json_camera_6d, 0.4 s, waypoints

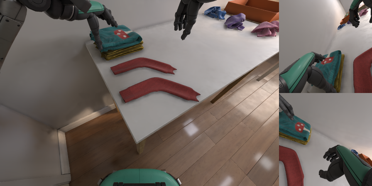R 148 -223 355, -2 49 87, -16 -86 48, 40, tips 15 19 125, 21 75 126, 4 74 125, -12 75 122, -28 77 109. L -123 -222 381, 16 30 94, -40 89 -22, 96, tips 15 12 123, 21 -105 124, 4 -107 126, -12 -107 121, -28 -104 102. Base. Head 0 32. Camera 1086, 0 -59 -81
{"right": {"position": [0.148, -0.223, 0.355], "rotation": [-0.986, 0.132, -0.097, -0.163, -0.864, 0.477], "gripper": 0.040, "thumb": [0.015, 0.019, 0.125], "index": [0.021, 0.075, 0.126], "middle": [0.004, 0.074, 0.125], "ring": [-0.012, 0.075, 0.122], "little": [-0.028, 0.077, 0.109]}, "left": {"position": [-0.123, -0.222, 0.381], "rotation": [0.903, 0.340, -0.262, -0.399, 0.891, -0.217], "gripper": 0.096, "thumb": [0.015, 0.012, 0.123], "index": [0.021, -0.105, 0.124], "middle": [0.004, -0.107, 0.126], "ring": [-0.012, -0.107, 0.121], "little": [-0.028, -0.104, 0.102]}, "base": [0.000, 0.000, 0.000], "head": [-0.002, 0.560]}

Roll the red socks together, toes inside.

{"right": {"position": [0.152, -0.221, 0.353], "rotation": [-0.986, 0.129, -0.101, -0.162, -0.866, 0.472], "gripper": 0.041, "thumb": [0.015, 0.019, 0.125], "index": [0.021, 0.075, 0.126], "middle": [0.004, 0.074, 0.125], "ring": [-0.012, 0.075, 0.122], "little": [-0.027, 0.076, 0.109]}, "left": {"position": [-0.121, -0.222, 0.377], "rotation": [0.900, 0.353, -0.257, -0.408, 0.888, -0.210], "gripper": 0.096, "thumb": [0.016, 0.012, 0.123], "index": [0.021, -0.105, 0.124], "middle": [0.004, -0.106, 0.126], "ring": [-0.012, -0.107, 0.121], "little": [-0.028, -0.104, 0.102]}, "base": [-0.050, -0.060, 0.000], "head": [0.007, 0.558]}
